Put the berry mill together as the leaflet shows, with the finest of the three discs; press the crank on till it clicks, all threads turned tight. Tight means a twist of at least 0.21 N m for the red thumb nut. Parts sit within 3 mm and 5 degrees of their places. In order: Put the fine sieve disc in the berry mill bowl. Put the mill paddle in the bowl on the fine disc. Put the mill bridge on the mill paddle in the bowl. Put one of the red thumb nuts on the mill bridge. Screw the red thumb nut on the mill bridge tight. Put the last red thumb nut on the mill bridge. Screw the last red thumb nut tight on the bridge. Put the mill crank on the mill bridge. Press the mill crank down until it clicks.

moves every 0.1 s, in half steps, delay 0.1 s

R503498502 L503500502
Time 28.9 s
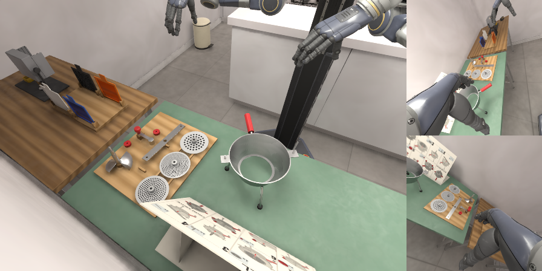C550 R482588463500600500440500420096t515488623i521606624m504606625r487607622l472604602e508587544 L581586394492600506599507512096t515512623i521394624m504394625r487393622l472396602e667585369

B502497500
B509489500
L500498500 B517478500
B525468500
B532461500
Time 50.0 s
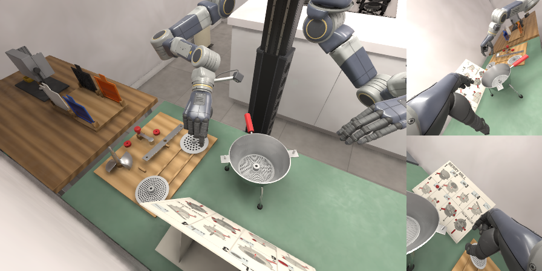C550 R495627355494594467482466408021t515522624i515571626m506544574r490541566l479539559e459604461 L600611342466594493592535518096t515512623i521394624m504394625r487393622l472396602e648625401

R396512516501522498500t500502500i500497500e483506532
R398514517503524499500t501509499i501493499m500500498r500500498l500501499e485504528
R398514517504524498500t500501500i500498500m500499500r500499500l501500500e487502525
R396512516502522497500t500500501i500502500m500500501e489502521
R396512516502522497500t499497501i499505501r500500501l500500501e490500520
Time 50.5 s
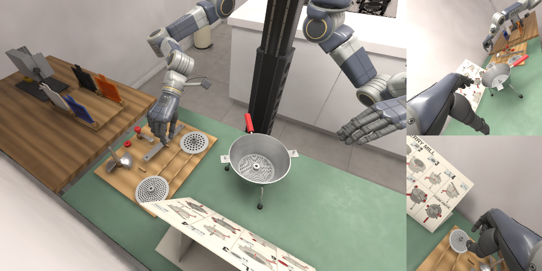C550 R466631359489595469462468414011t516528624i516563625m506544573r490540565l479539559e454606471 L600611342466594493592535518096t515512623i521394624m504394625r487393622l472396602e648625401

R398514517501522498500e493500515
R396512516501522498500e494498510
R396514516502522497500e495494504
R399512515502522497500
R403512515501522498500
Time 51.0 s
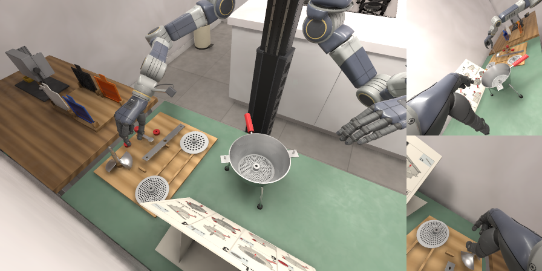C550 R438635363486596474443471423016t515525625i515568626m506544575r490540566l478539560e451605475 L600611342466594493592535518096t515512623i521394624m504394625r487393622l472396602e648625401

R413512515501520498500
R426508513501516498500
R443506509500514500500
R457504509500510500500
R474502508500506500500
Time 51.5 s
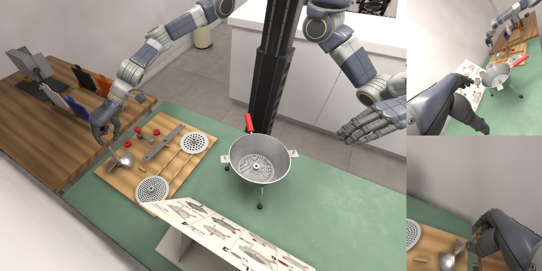C550 R415638366484596478430473433016t515525625i515568626m506544575r490540566l478539560e452604473 L600611342466594493592535518096t515512623i521394624m504394625r487393622l472396602e648625402

Re499490494
hold
hold
hold
hold
hold
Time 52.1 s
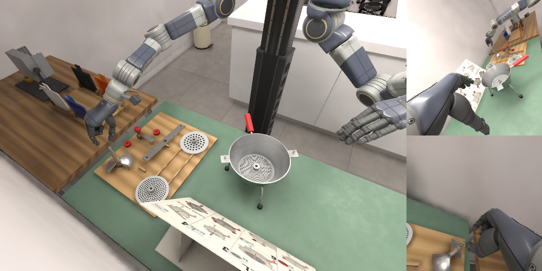C550 R412639366484596478429473435016t515525625i515568626m506544575r490540566l478539560e452603473 L600611342466594493592535518096t515512623i521394624m504394625r487393622l472396602e648625402

hold
R499506502508500495500
R497512501516500489500
R498514499518500486500
R498516499521500485500
R497516501518500486500
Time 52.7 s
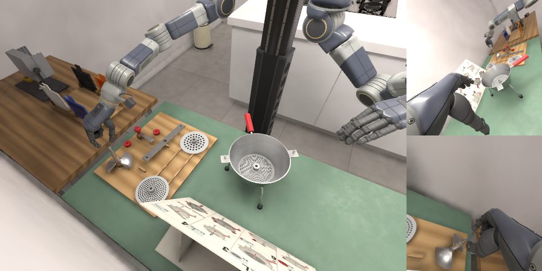C550 R412642366492599490427487433016t515525625i515568626m506544575r490540566l478539560e454600467 L600611342466594493592535518096t515512623i521394624m504394625r487393622l472396602e648625402

R499512502515500488500
R502516504509500494500
R502520504504500498500
R500526504
R498528503
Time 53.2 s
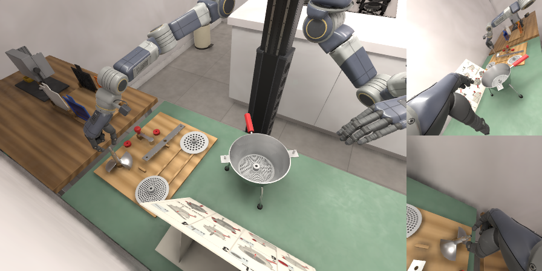C550 R412647366500600500427500432016t515525625i515568626m506544575r490540566l478539560e459597459 L600611342466594493592535518096t515512623i521394624m504394625r487393622l472396602e648625402

R500530504
R502528504
R501524503
R500520504
hold
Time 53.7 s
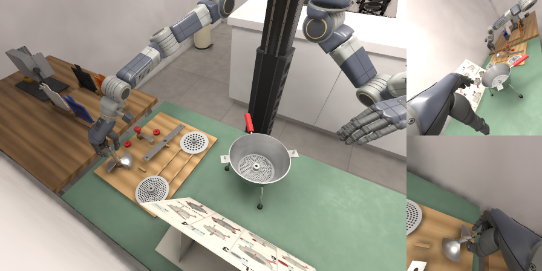C550 R412655366500600500426500432016t515525625i515568626m506544575r490540566l478539560e461600458 L600611342466594493592535518096t515512623i521394624m504394625r487393622l472396602e648625402

hold
R500498504
hold
Rt500506500i500495500
Rt500507500i500494500
Rt500507500i500493500
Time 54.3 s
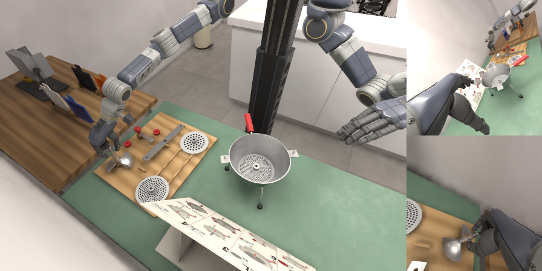C550 R412656366499600500426500432013t515527625i515566626m506544575r490540566l478539560e461601458 L600611342466594493592535518096t515512623i521394624m504394625r487393622l472396602e648625402

Rt500506500i500493500
Rt500505500i501493500
Rt500505500i501493500
Rt500502499i500496499
Rt501506497i501493497m500500499r500500499l500500499
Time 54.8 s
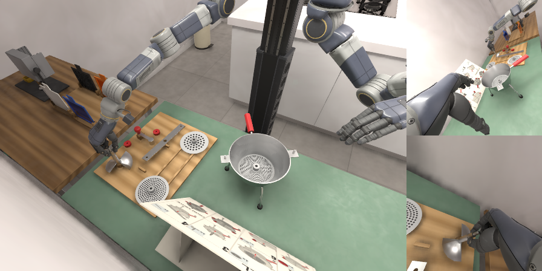C550 R412656366499600500426500432002t515534625i516558627m506544575r490540566l478539560e461601458 L600611342466594493592535518096t515512623i521394624m504394625r487393622l472396602e648625402

Rt501511496i502489496m500500497r500500497l501500497
Rt502514496i502488496
Ri502489496m500500497r500500497
Rm500500497r500500497l501500498
Rt501512496m500500497l500500498
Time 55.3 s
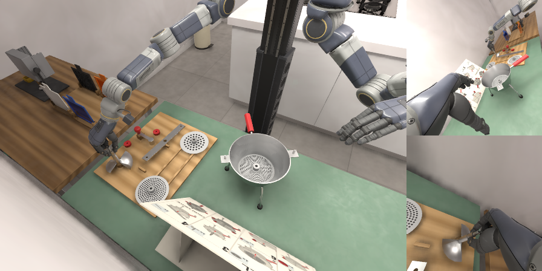C550 R412656366499600500426500432001t515535624i516557626m506544571r490540562l479539557e461601458 L600611342466594493592535518096t515512623i521394624m504394625r487393622l472396602e648625402

Rm500500497r500500497l500500498
Rm500500497r500500497l500500498
R502496504
R502480504m500500497r500501497l500501498
R500462504
R501444503
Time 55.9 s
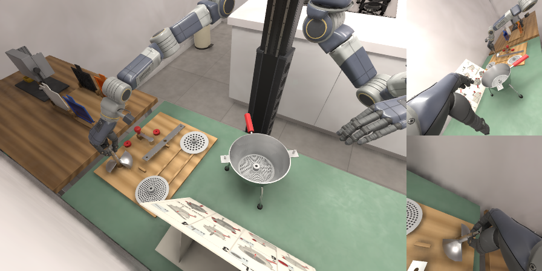C550 R412654366500600500426500432001t515535624i516558626m506544567r491540558l479540553e460600458 L600611342466594493592535518096t515512623i521394624m504394625r487393622l472396602e648625402

R508434503500498500500t502511497m500500497r499501499l500501498
R535430500500492500500e485474509
R563436497500484500500e482482517
R587448493501478498500t502512496m500501499r500502499l500501499e489490514
R600458491501474498500
